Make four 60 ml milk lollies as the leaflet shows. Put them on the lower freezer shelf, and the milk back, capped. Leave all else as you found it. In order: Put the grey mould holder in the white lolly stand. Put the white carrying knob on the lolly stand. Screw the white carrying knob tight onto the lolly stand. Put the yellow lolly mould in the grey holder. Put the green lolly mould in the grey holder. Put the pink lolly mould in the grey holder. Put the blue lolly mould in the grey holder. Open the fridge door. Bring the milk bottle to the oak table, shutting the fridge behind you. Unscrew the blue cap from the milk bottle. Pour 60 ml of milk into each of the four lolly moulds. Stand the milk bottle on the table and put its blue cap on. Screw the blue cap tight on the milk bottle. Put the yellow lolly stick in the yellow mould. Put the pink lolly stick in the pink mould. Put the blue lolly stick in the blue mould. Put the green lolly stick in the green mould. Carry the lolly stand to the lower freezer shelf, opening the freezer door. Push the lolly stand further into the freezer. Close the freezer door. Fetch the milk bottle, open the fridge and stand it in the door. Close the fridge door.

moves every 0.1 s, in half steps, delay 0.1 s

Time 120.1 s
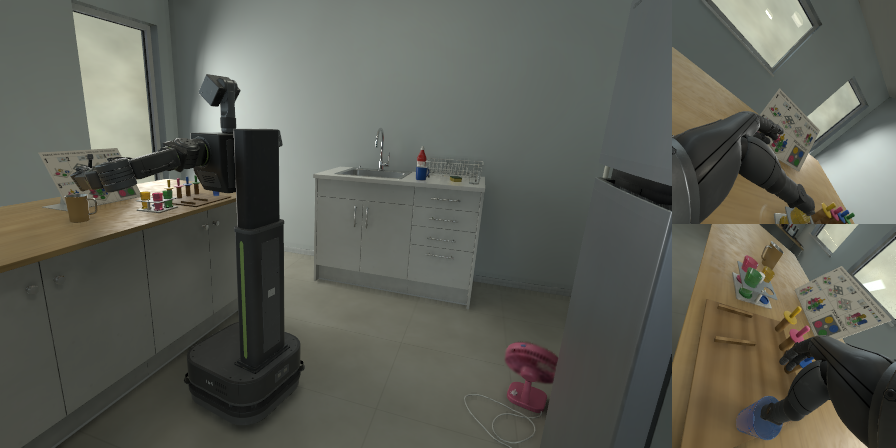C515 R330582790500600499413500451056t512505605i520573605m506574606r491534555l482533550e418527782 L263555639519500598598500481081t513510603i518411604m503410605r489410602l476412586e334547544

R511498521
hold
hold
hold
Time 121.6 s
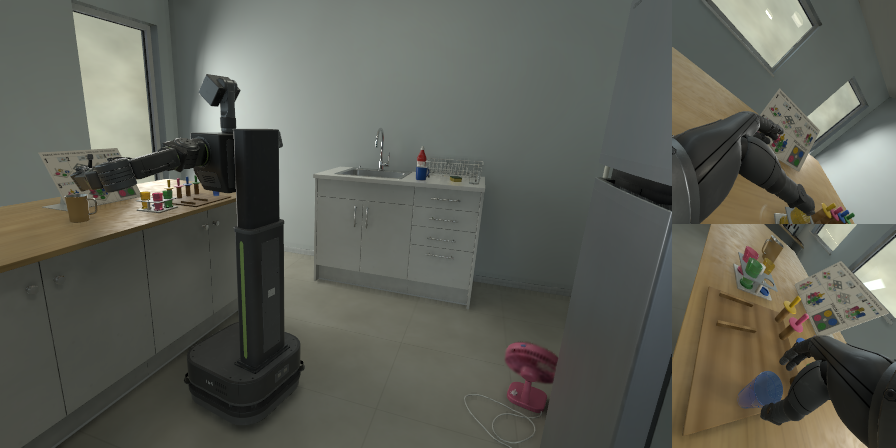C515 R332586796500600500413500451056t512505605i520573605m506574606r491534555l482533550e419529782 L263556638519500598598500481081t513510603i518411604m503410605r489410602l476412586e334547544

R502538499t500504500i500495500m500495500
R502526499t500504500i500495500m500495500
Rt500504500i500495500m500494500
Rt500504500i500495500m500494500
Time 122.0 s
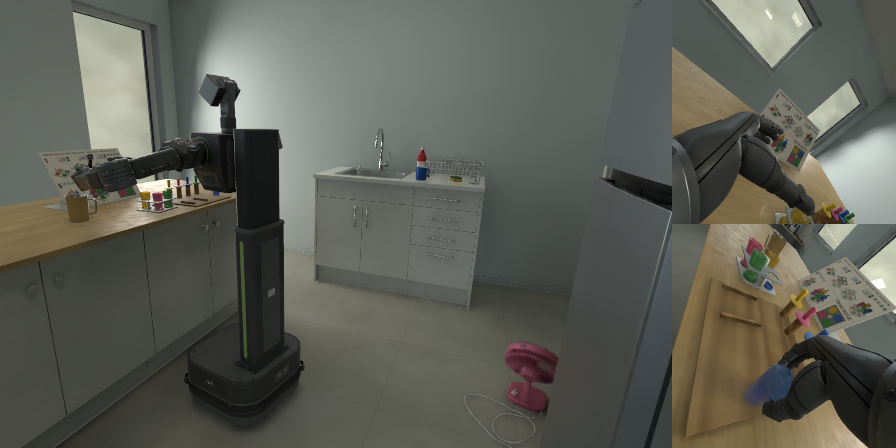C515 R332592795500600500413500451045t512509605i520567605m506567606r491534555l482533550e418532783 L263556639519500598598500481081t513510603i518411604m503410605r489410602l476412586e334547544

Rt500504500i500495500m500494500
Rt500499500i500498500m500499499
Rt500505500m500498499
Rt501510499i500497500m500496499r500500498l501500498
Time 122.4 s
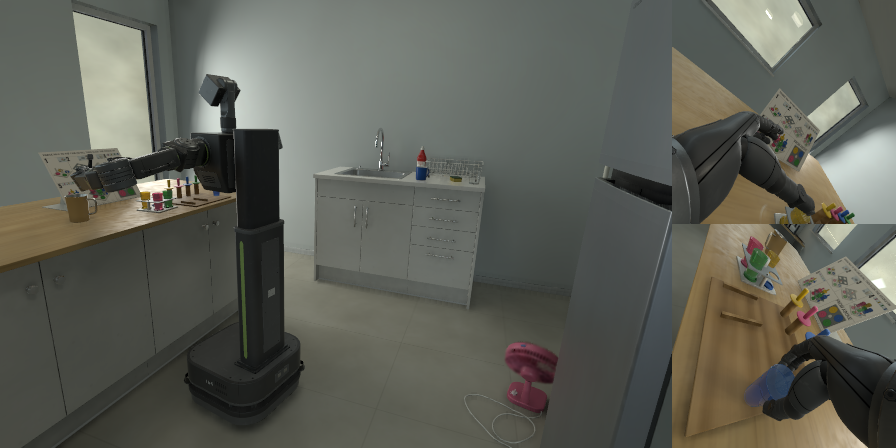C515 R332593795500600500413500451041t512509605i520564605m506563605r491534555l482533550e418532783 L263556638519500598598500481081t513510603i518411604m503410605r489410602l476412586e334547544

Rt501514498i500496499m500494498
Ri500495499r500500498
Rt501513498i499493499m499492498r500500498l501500498
R500490496r500500498
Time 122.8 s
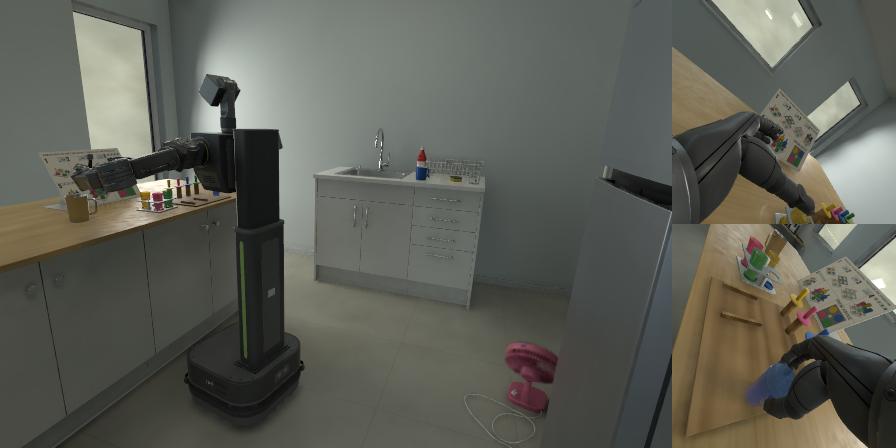C515 R332593795500600500413500451039t513512604i520564605m506563605r492534553l482533548e418532783 L263556639519500598598500481081t513510603i518411604m503410605r489410602l476412586e334547544

R493480485r500500498l500500498
R477468465
R462462441t500513498r500500498l500500498e480474499
R445462419e470472498
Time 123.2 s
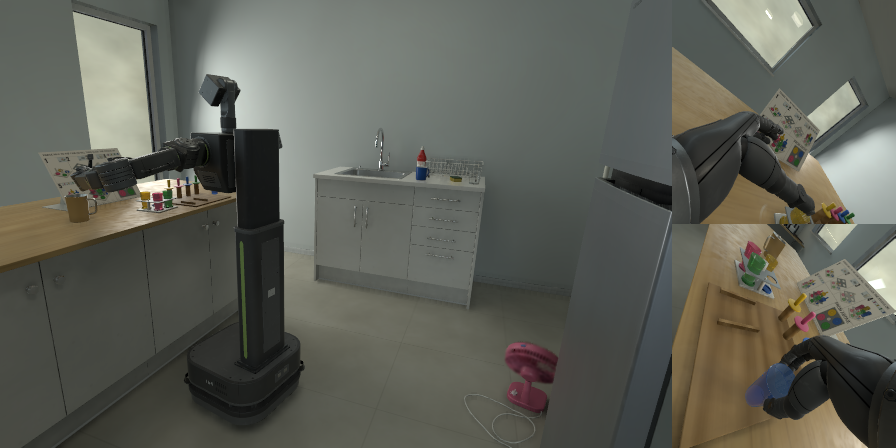C515 R328588790500600500413500451038t513512604i520563605m505563605r492534551l482533546e417530783 L263555639519500598598500481081t513510603i518411604m503410605r489410602l476412586e334547544

R435464404e457470497
R431468397r500501498l500501499e449470495
R432468394e442468492
R432470394e433466488
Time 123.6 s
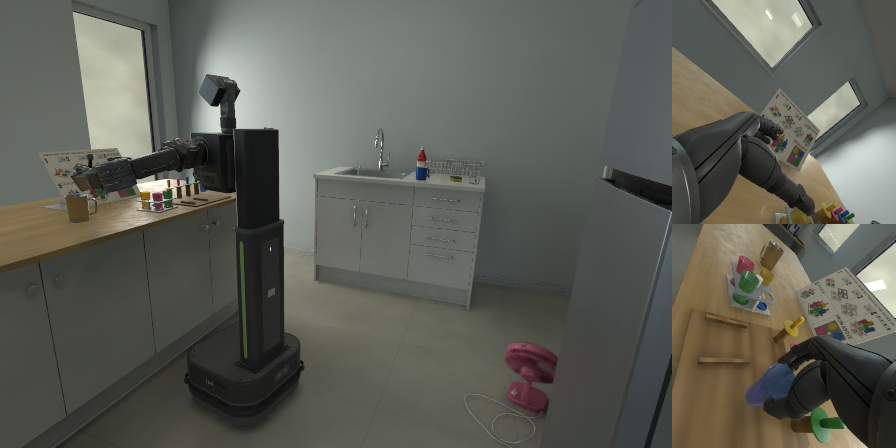C515 R316582773500600501413501452038t513512604i520563605m505562605r492535548l482534544e408524782 L263556638519500598598500481081t513510603i518411604m503410605r489410602l476412586e334547544

R432472394e430464483
R430470395e424464478
R431470392t500513498m501493499r500501499l500501499e421464473
R430470395e416464466
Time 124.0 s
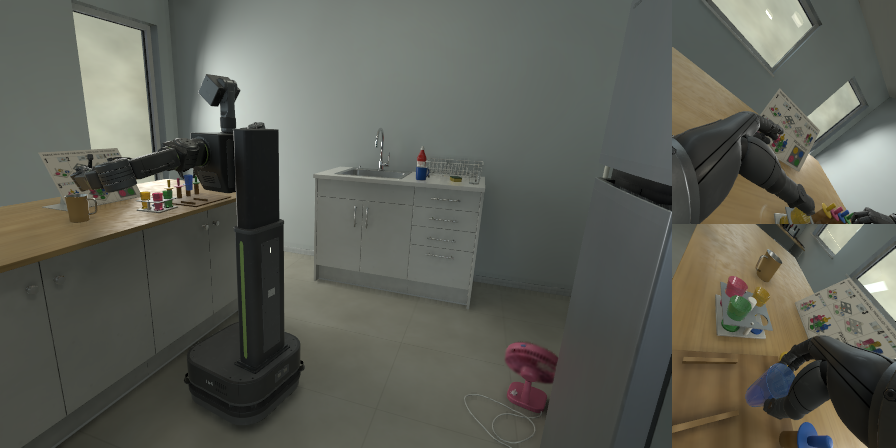C515 R305578757501600501413501451038t513512604i520563605m505563605r492535548l482534544e398519779 L263556638519500598598500481081t513510603i518411604m503410605r489410602l476412586e334547544

R430470395e415466460
R430470395e415466453
R432470394e416470447
R434472397499500503500e418474443
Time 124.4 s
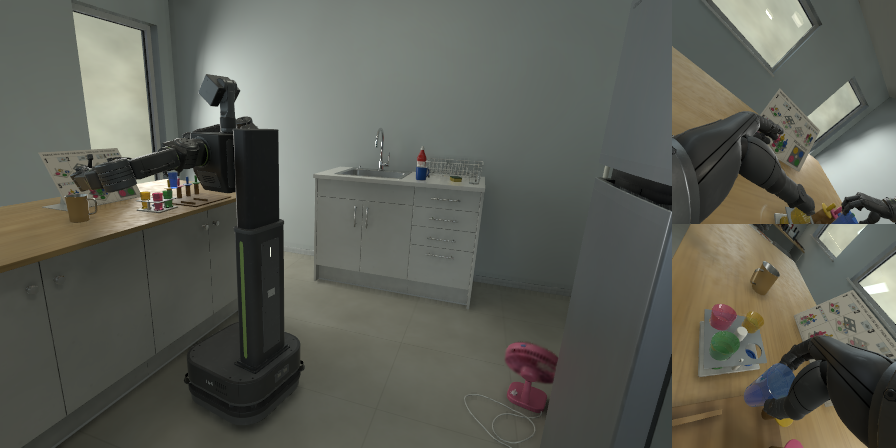C515 R292573738501600501413501451039t512512604i520563605m506563606r492536547l482535543e383512772 L263556638519500598598500481081t513510603i518411604m503410605r489410602l476412586e334547544

R438474404e424478442
R451478424
R465484446
R483490470
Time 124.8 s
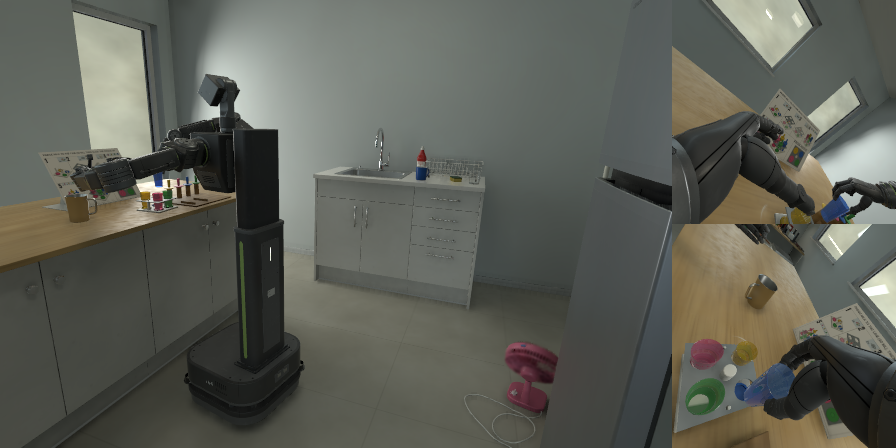C515 R282569722500600500413501451039t512512604i520563605m506563606r492536547l482535543e370508762 L263556638519500598598500481081t513510603i518411604m503410605r489410602l476412586e334547544

hold
hold
hold
hold
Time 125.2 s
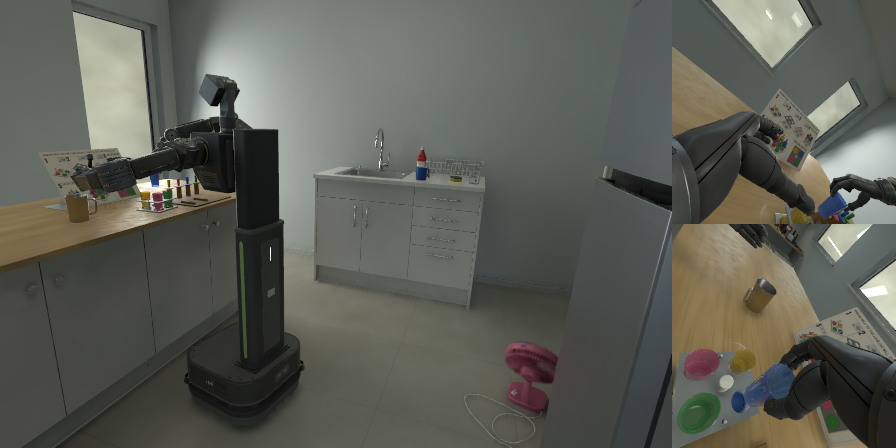C515 R280568719500600500413500452039t512512604i520563605m506563606r492536547l482535543e367508760 L263556638519500598598500481081t513510603i518411604m503410605r489410602l476412586e334547544

hold
hold
R504498502
R505498504
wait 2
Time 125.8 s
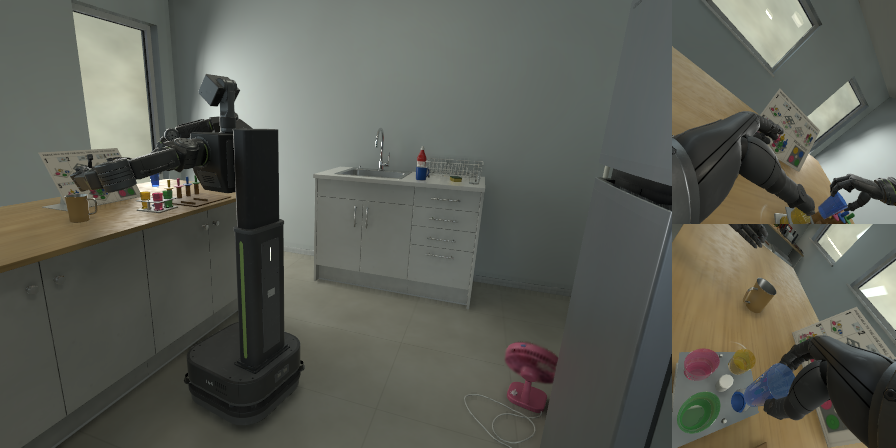C515 R280568720500600500413500452039t512512604i520563605m506563606r492536547l482535543e367508760 L263556638519500598598500481081t513510603i518411604m503410605r489410602l476412586e334547544

hold
R503506501
R503516501
R501532502
R501544502499502503500
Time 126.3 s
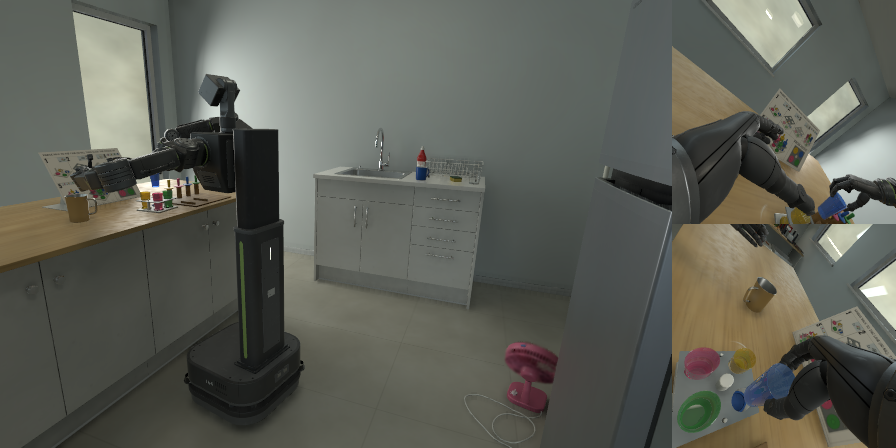C515 R280569720500600500413500452039t512512604i520563605m506563606r492536547l482535543e367508760 L263556638519500598598500481081t513510603i518411604m503410605r489410602l476412586e334547544

R500554500
R502558499
R503560501e484528498
R503560501e486524497
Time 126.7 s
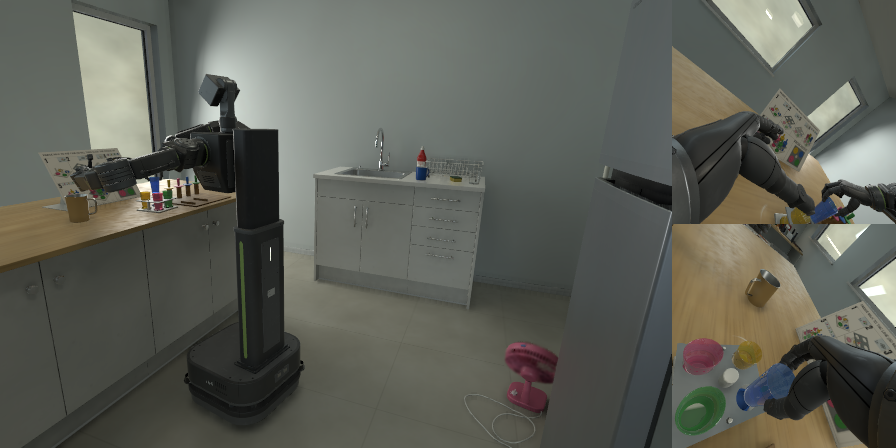C515 R280578720499600500412499452039t512512604i520563605m506563606r492536547l482535543e365512761 L263556638519500598598500481081t513510603i518411604m503410605r489410602l476412586e334547544

R503554501e485524495
R503548501e488522496
R503536501e491518497
R503528501e493512497
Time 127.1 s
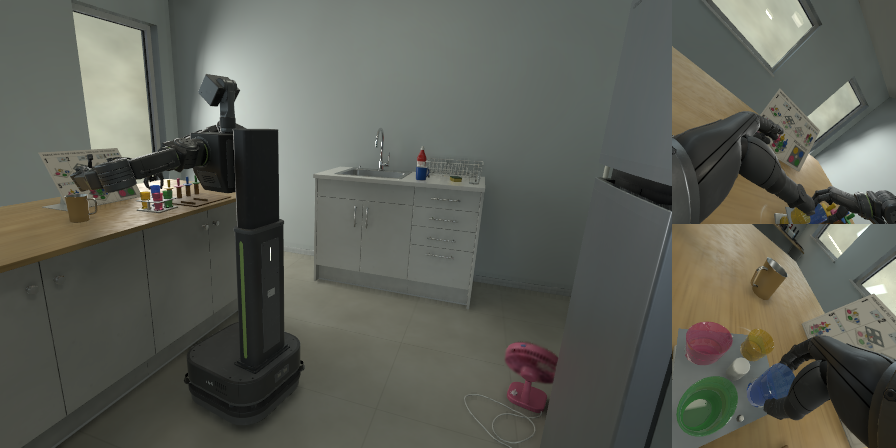C515 R280588720499600500412499452039t512512604i520563605m506563606r492536547l482535543e363516760 L263556638519500598598500481081t513510603i518411604m503410605r489410602l476412586e334547544

R503518501
R503510501t502513499m499493498
hold
hold
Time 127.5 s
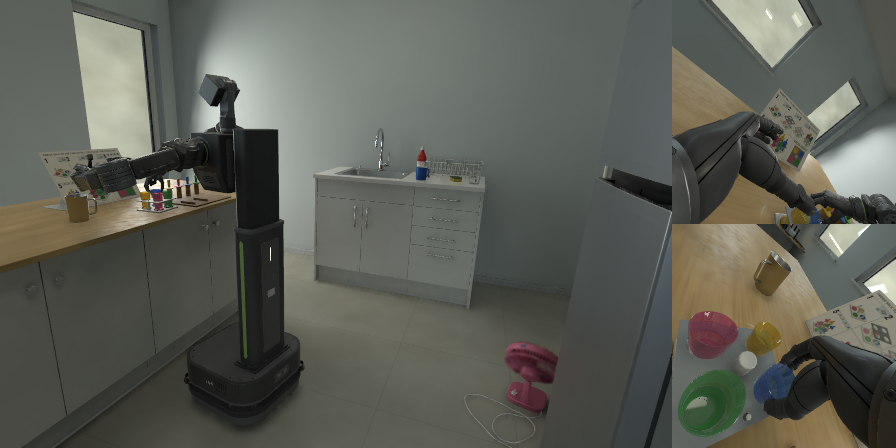C515 R280593720499600500412499452039t512512604i520563605m506563606r492536547l482535543e362518760 L263556638519500598598500481081t513510603i518411604m503410605r489410602l476412586e334547544

hold
Rt500510499i500495499m500495499
Rt500503500i500498500m500498500
Rt500499500i500501500m500501500
Rt500499500i500502500m500501500
Rt500499500i500502500m500502500
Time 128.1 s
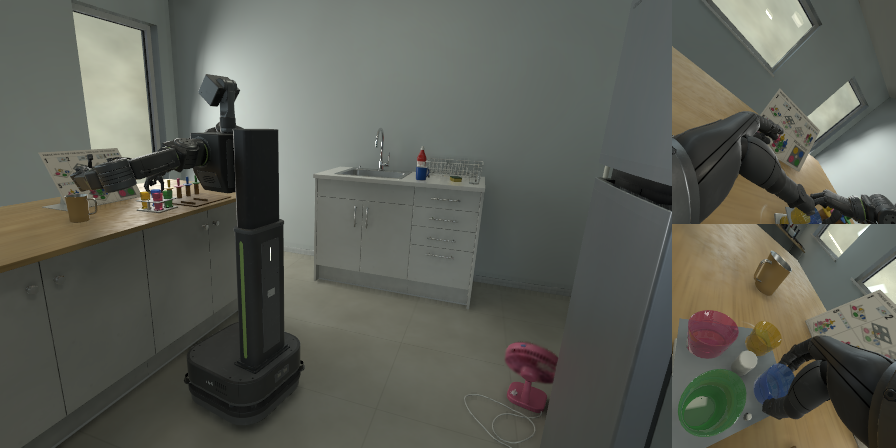C515 R280593720499600500412499452042t513510605i520565605m505564606r492536547l482535543e362518760 L263556638519500598598500481081t513510603i518411604m503410605r489410602l476412586e334547544

Rt500498500i500502500m500503500
Rt500495500i500506500m500507500r500500501l500500501
Ri500507500m500508500r500499504l501498502
Rt500498500r500499503l500498504
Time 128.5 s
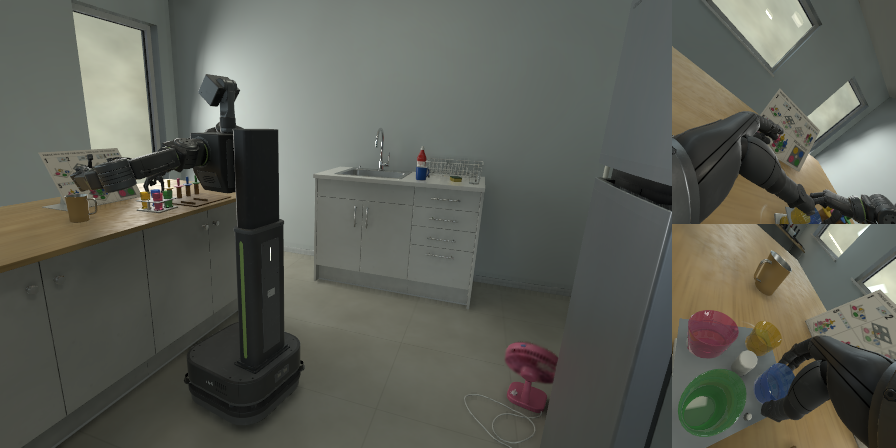C515 R280593720499600500412499452050t513507605i520569606m505569606r492535548l482535543e362518760 L263556638519500598598500481081t513510603i518411604m503410605r489410602l476412586e334547544

Rr500499505l500499503
Rr500499504
Rr500499504l500500501
Rl500500501
